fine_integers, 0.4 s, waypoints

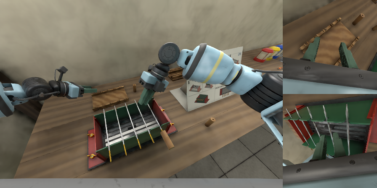R 458 -10 157, -36 42 -83, 31 -79 -54, 17. L 583 279 113, 62 -51 -60, -54 -83 14, 46. Base. Head 0 47. Camera 198 0 480, 69 0 -73, 0 -100 0
45799,-979,15729,-25370,-5510,3692,1651,58348,27920,11265,24329,-6384,11475,4580,0,0,0,3,8131

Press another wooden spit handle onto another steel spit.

45787,-994,15723,-25368,-5513,3699,1651,65187,40549,11062,22134,-7589,13957,4580,2,1,0,-17,8110
